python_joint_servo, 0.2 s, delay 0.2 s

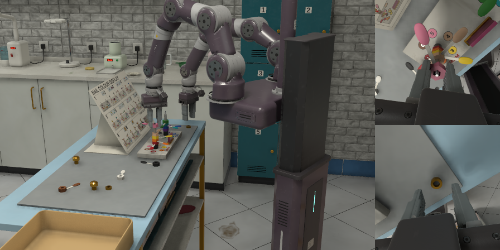R joints -3 58 20 68 0 33 -1, 539 -165 62, 1 0 -100, 7 -100 0, 44. L joints -2 19 48 89 -1 24 -29, 419 179 137, 0 0 -100, -51 -86 -1, 23. Torso joints 828. Base. Camera -841 1406 698, 63 -71 -31, -75 -66 -1
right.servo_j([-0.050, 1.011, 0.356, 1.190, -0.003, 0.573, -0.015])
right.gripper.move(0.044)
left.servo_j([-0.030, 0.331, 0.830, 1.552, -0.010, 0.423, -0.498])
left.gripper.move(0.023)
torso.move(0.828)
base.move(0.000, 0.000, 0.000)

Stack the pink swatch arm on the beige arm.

right.servo_j([-0.050, 1.010, 0.357, 1.191, -0.003, 0.573, -0.015])
left.servo_j([-0.030, 0.391, 0.853, 1.519, -0.006, 0.369, -0.501])
left.gripper.move(0.018)
